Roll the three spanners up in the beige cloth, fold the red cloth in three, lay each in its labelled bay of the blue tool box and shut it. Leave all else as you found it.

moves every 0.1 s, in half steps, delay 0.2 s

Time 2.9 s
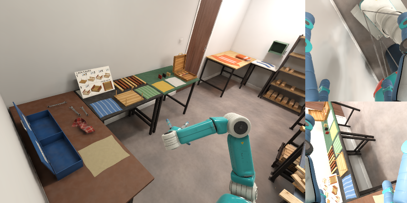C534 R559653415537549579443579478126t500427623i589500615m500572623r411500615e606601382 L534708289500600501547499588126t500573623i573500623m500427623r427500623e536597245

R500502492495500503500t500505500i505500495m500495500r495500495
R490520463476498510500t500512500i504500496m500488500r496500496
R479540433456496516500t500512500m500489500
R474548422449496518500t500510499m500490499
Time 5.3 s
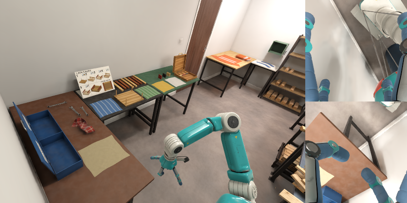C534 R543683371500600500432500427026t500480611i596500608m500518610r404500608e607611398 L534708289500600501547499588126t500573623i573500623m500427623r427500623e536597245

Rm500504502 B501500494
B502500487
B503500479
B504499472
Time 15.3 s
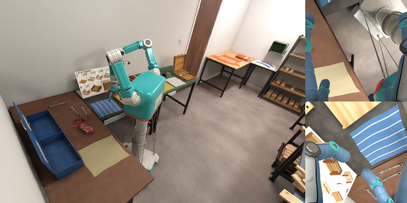C534 R437683645500600500442500419026t500480611i595500609m500520611r405500609e502611679 L439708564501600501535499593126t500573623i573500623m500427623r427500623e448597519

B524537495
B519537492
B515538488
B510538484
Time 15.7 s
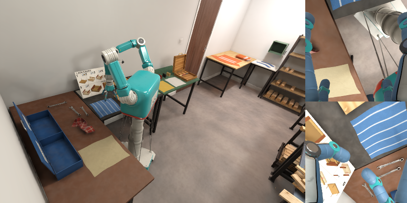C534 R423683645500600500447500415026t500480611i595500609m500520611r405500609e484611683 L430708564500600501530499595126t500573623i573500623m500427623r427500623e441597520

hold
hold
hold
hold
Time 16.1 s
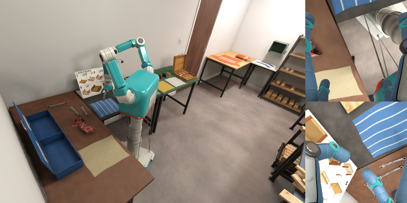C534 R423683647500600500444500417026t500480611i595500609m500520611r405500609e483611684 L428708566500600501533499595126t500573623i573500623m500427623r427500623e437597522

hold
hold
hold
hold
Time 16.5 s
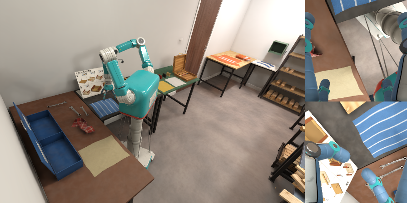C534 R423683647500600500444500417026t500480611i595500609m500520611r405500609e484611684 L428708566500600501533499595126t500573623i573500623m500427623r427500623e437597522

hold
hold
B500500501
B499500505
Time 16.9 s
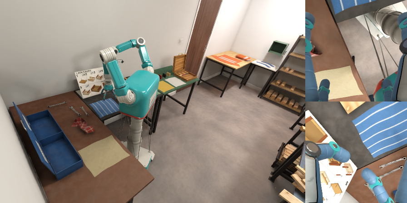C534 R423683647500600500444500417026t500480611i595500609m500520611r405500609e483611684 L428708566500600501532499595126t500573623i573500623m500427623r427500623e437597522

B499500509
B498501517
B496501532
R502498498 B494501544
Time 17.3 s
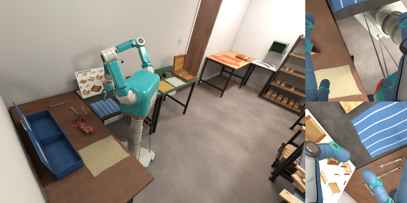C534 R423683645500600500446500416026t500480611i595500609m500520611r405500609e482611684 L429708564500600501530499595126t500573623i573500623m500427623r427500623e439597521

B492502552
L502498498 B490503560
R500498500 B489504570
R500498498 B488505579
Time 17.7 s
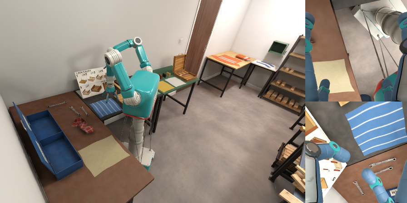C534 R419683636500600500456500410026t500480611i595500609m500520611r405500609e474611681 L434708556500600501520499598126t500573623i573500623m500427623r427500623e447597515

B487507586
B486508592
R500498500 L502498500 B485510599
B485511602
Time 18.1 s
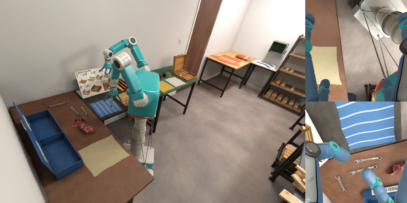C534 R413683618500600500476500403026t500480611i595500609m500520611r405500609e457611673 L445708543500600501499499600126t500573623i573500623m500427623r427500623e468597505

B485513606
R500498500500498500500 L500498498500498500500 B484515607
B484517606
B484519605
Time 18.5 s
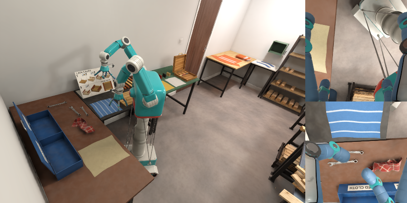C534 R411683600500600500496500400026t500480611i595500609m500520611r405500609e445611664 L457708533500600501479499598126t500573623i573500623m500427623r427500623e485597501

B485521602
B485523599
B486525593
B486527585
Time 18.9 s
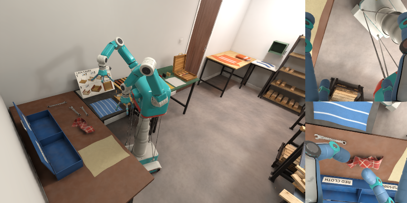C534 R412683579500600500519500402026t500480611i595500609m500520611r405500609e430611649 L472708524500600501456499590126t500573623i573500623m500427623r427500623e506597499

B487529576
B489530569
B490532559
L498498498 B491534541
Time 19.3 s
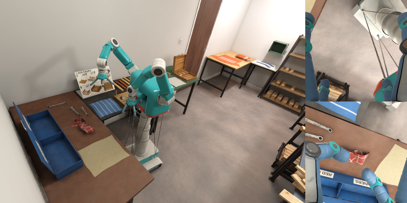C534 R416683563500600500536500407026t500480611i595500609m500520611r405500609e421611635 L485708520499600501441499581126t500573623i573500623m500427623r427500623e524597501

R499498504500502500500 L498496502500502500500 B492535531
L501496504 B494536520
hold
R502496502
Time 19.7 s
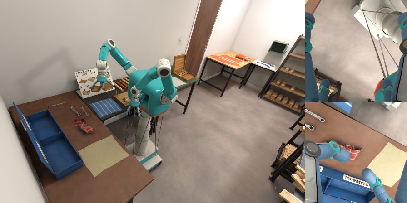C534 R418683554500600500544500410026t500480611i595500609m500520611r405500609e416611625 L491708518499600501434499575126t500573623i573500623m500427623r427500623e533597503

L500498502
hold
hold
hold
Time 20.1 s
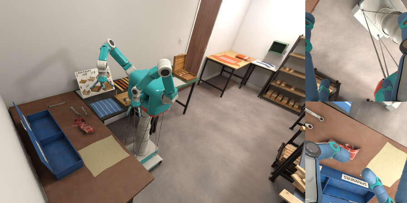C534 R418683554500600500545500411026t500480611i595500609m500520611r405500609e415611624 L492708518499600501433499575126t500573623i573500623m500427623r427500623e534597504

hold
hold
hold
B500500500
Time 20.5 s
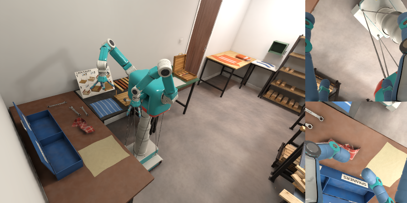C534 R418683553500600500546500411026t500480611i595500609m500520611r405500609e415611624 L492708518499600501433499574126t500573623i573500623m500427623r427500623e535597504

B502500505
B505500520
B509501536
B513502546
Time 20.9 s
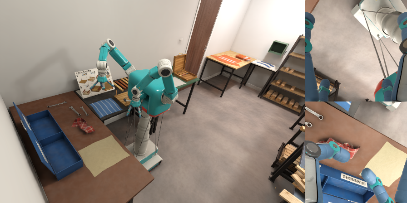C534 R418683551500600500547500412026t500480611i595500609m500520611r405500609e415611622 L492708517499600501432499573126t500573623i573500623m500427623r427500623e535597504

R499500496 B515502551
B514503547
L502498502 B511505534
B506507516
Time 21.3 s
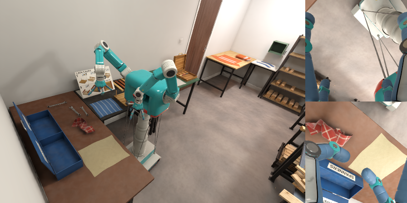C534 R420683531500600500561500420026t500480611i595500609m500520611r405500609e406611603 L498708509499600501421499561126t500573623i573500623m500427623r427500623e542597503

R501496504 L500496502 B506508501
B515508496
B529508488
B542506472
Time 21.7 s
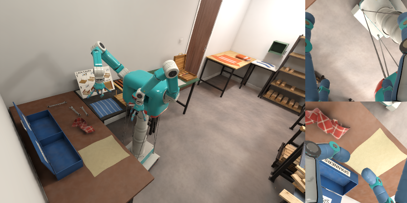C534 R420683524500600500565500424026t500480611i595500609m500520611r405500609e401611592 L500707506499600500418499557126t500573623i573500623m500427623r427500623e544597503

R492502492 L492502492 B551504461
R494500501 B555503455
B555501457
B551500463
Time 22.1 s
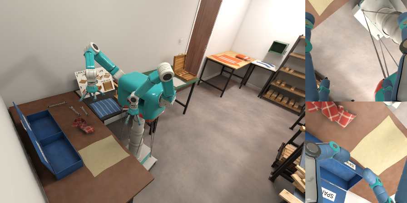C534 R408683509500600500563500422026t500480611i595500609m500520611r405500609e392611578 L487708489499600501419499559126t500573623i573500623m500427623r427500623e535597488

B541499471
B528498478
hold
R508492508
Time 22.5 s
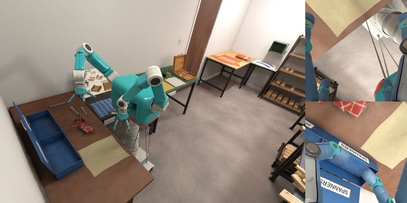C534 R392684500500600500557500418026t500480611i595500609m500520611r405500609e381611570 L469708474500600501424499565126t500573623i573500623m500427623r427500623e514597467

hold
hold
R497502495
hold
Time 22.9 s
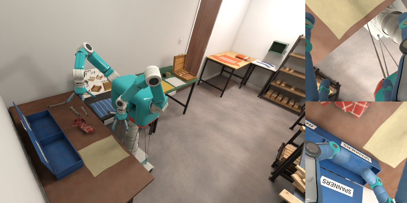C534 R393682501500600500556500417026t500480611i595500609m500520611r405500609e381611570 L470708475499600500425499566126t500573623i573500623m500427623r427500623e513597466

hold
R503498503 L503498503 B500500500
R500508500e492516500 L500508500e501512487
R498522498e484538500 L500522498e504532474
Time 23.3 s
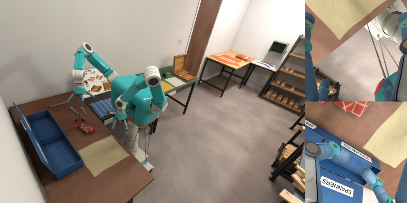C534 R393683501500600500556500417026t500480611i595500609m500520611r405500609e381611570 L470708474499600501425499566126t500573623i573500623m500427623r427500623e513597466

R500536500e479556499 L500536500e504548470
R502546502e479564499 L500546502e498554472
R500550502e479564497 L500548502e496556474
R500544500e483560498 L500544502e499552478
